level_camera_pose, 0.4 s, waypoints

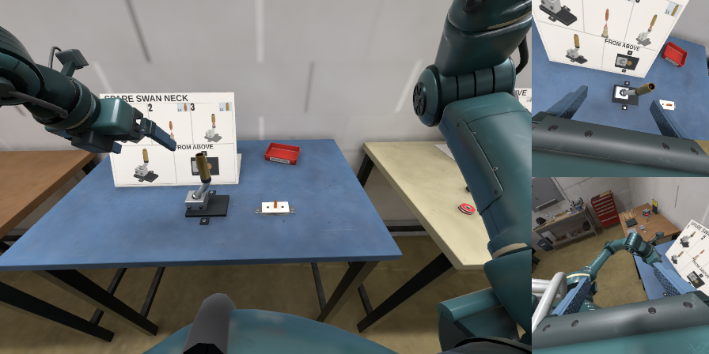R -43 -74 165, -89 45 -4, 0 9 100, 110. L -250 203 335, 9 80 59, 100 -8 -4, 110. Base. Head -13 41. Camera 456, 0 65 76, 100 0 0
R489482291411545496500509600110 L438551334509580559600492496110 B500500500 E500500

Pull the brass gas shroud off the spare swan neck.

L460564339508582557599500486110 E501499
